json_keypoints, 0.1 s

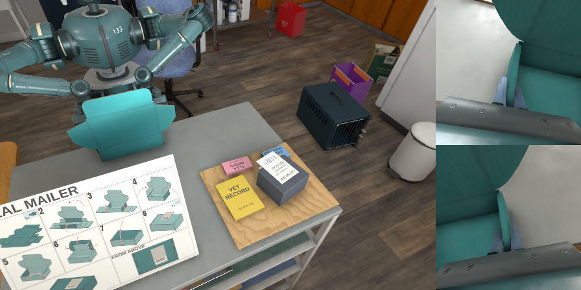R 483 -134 35, 64 -2 -77, -3 -100 0, 10. L 485 91 32, 61 -2 -79, -3 -100 0, 9. Base. Camera 1296 -28 757, -63 29 -72, 41 91 0
{"right": {"points": [406.1, -132.6, 127.0, 483.8, -119.6, 35.2, 483.0, -149.2, 35.2]}, "left": {"points": [411.5, 93.3, 127.1, 484.8, 76.3, 32.5, 485.7, 105.4, 32.5]}, "base": [0.0, 0.0, 0.000]}

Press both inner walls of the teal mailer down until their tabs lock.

{"right": {"points": [407.8, -137.0, 108.0, 484.1, -124.4, 15.3, 483.6, -151.7, 15.2]}, "left": {"points": [410.5, 93.7, 121.6, 485.3, 76.5, 28.4, 486.4, 103.8, 28.2]}}
